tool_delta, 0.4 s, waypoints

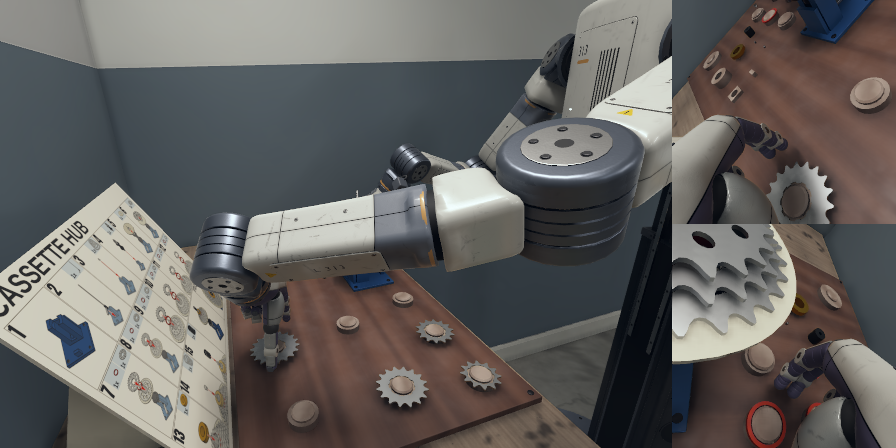R 55 345 809, -2 100 1, -98 -2 20, 54, tips 15 12 125, 24 82 126, 7 82 126, -10 41 66, -21 39 60. L -109 347 454, 0 100 3, 2 3 -100, 94, tips 15 8 124, 24 -101 126, 7 -102 126, -10 -40 66, -22 -39 59. Base. Camera 1210, -2 34 94, 100 5 0

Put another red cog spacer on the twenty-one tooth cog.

R500499516t500500500i500500500m500500500r500500500l500500499 L499500517500500500485t500487502i499507501m500507500r500499498l500500500 B500500500
